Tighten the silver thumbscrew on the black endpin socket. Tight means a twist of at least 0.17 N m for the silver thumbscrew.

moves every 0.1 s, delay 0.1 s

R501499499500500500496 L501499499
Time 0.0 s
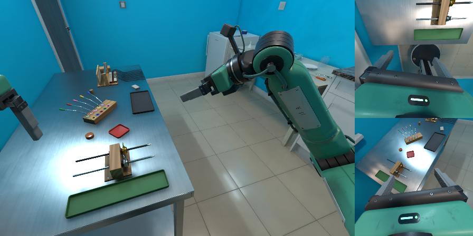C537 R511557361434559546556498583110e609592323 L411561311500600500599500512110e348521244

R496501498503498498500
R488503498507494495490
R476507497514487491500
R464511496521481485487
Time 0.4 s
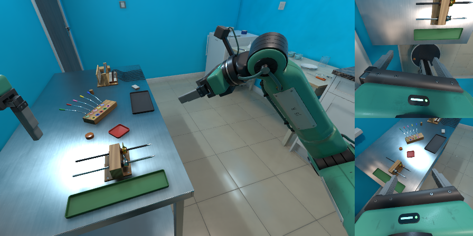C537 R507558361434559546550489586096e608592324 L411561312500600500599500512110e348521244

R455516494523475479500
R451520492522471472488
R452524492519468468500
R453528491516466466488
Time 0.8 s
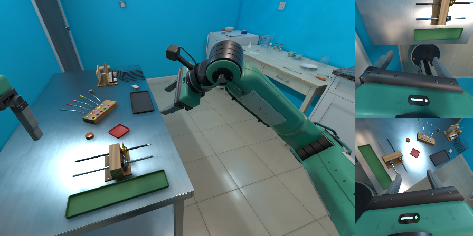C537 R487566359439568541502450586071e596587331 L411561312500600500599500512110e349521244

R456531491512463466500
R459533491509461467488
R461536491506459468500e445481510
R465540491502457470494e443489505
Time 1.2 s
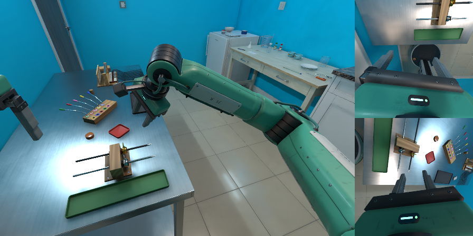C537 R467581355462589526432454557047e575574339 L411561311500600500599500512110e349521244

R469543492499455473500
R474545493497454477500
R480544494496457482500
R486539495496463488500
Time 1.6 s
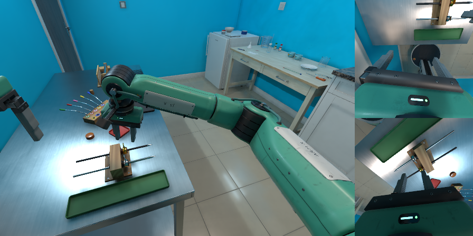C537 R454602352490599507401490497041e552571340 L411562311500600500599500512110e349521244

R492530496497472493500
R496520498498481496500
R499511498499489498500
hold
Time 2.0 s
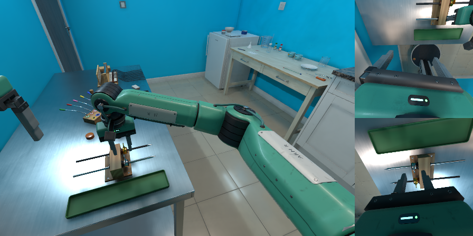C537 R450614351500600500408500460041e542573338 L411562311500600500599500512110e349521244

hold
R501499499
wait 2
R502498499
R502498498
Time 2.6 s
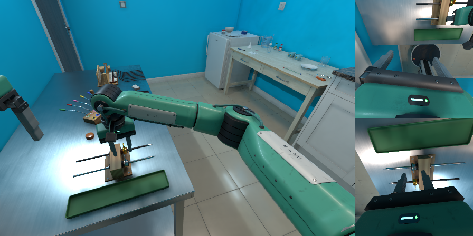C537 R450614351500600500409500458041e541573338 L411562311500600500599500512110e349521244

hold
R501499499
hold
R501500499 L501499499
R501504499
R501508499
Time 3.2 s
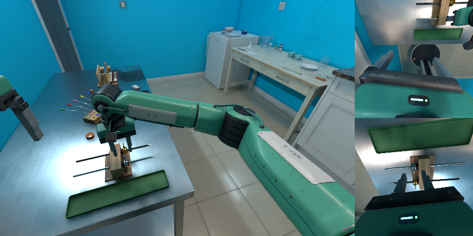C537 R450614351500600500409500459041e542573338 L411562311500600500599500512110e349521244

R501511500
R501511500
R501510500500501500500
R501508499
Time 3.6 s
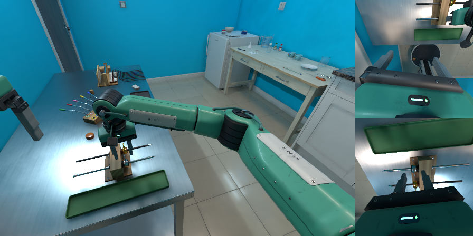C537 R450619351500600500409500459041e542576337 L411562311500600500599500512110e349521244

R500505499
R501503499
hold
hold
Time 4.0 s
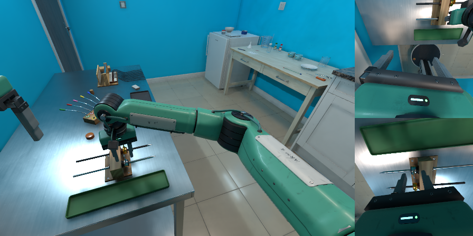C537 R450622351500600500409500459041e542577337 L411562311500600500599500512110e349521244

R501499499500500500460
hold
hold
hold
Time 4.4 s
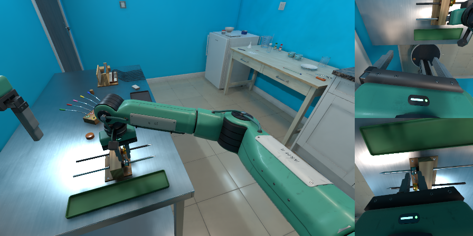C537 R450622351500600500409500459010e542577337 L411562311500600500599500512110e349521244

hold
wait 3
R501499499501522500500e497506499
R501499499501543500500
R501499499500550500500
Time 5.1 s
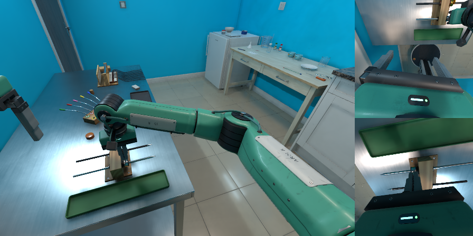C537 R450622351500600500404500472002e542578337 L411561311500600500599500512110e349521244

R501499499500551500500
R501499499500551499500e496510497
R501499499500551499500
R502499499500551499500
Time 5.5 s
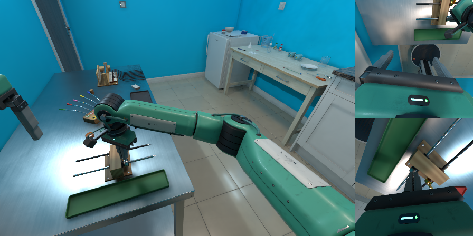C537 R450622351500600500412500547002e541581336 L411561311500600500599500512110e349521244

R502499499500550500500e499500500
R502499499500551499500e500494501
R502499499500551499500
R502499499500551499500
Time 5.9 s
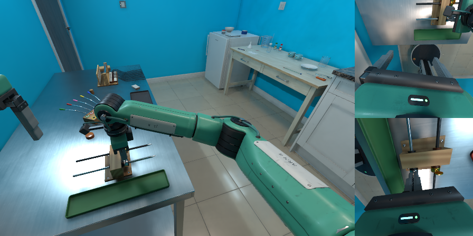C537 R450622351500600500470500596002e541582336 L411561311500600500599500512110e349521244

R502499499500551499500
R502499499500551499500e498498500
R502499498499550499500
R502499498499551499500
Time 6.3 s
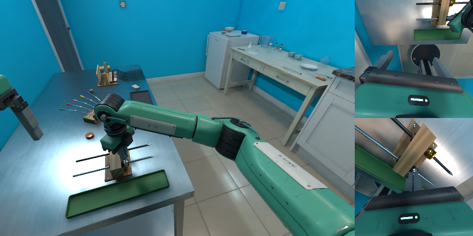C537 R450622351499600501546500589002e541583336 L411561311500600500599500512110e349521244

R502499498499551499500
R502499498499550499500e499494501
R502499498499550499500
R502499498499551499500
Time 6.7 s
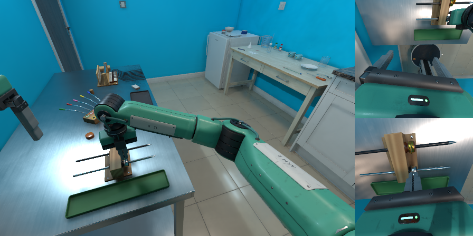C537 R450622351500600501595500531002e541583336 L411561311500600500599500512110e349521244

R501499498499551500500
R501499498499551500500e499495501
R501499498499551500500
R501499498500551500500
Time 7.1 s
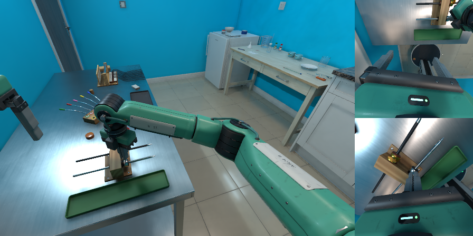C537 R450622351500600500589500455002e541583336 L411561311500600500599500512110e349521244

R501499498500547500500
R501499498500529500500
hold
hold
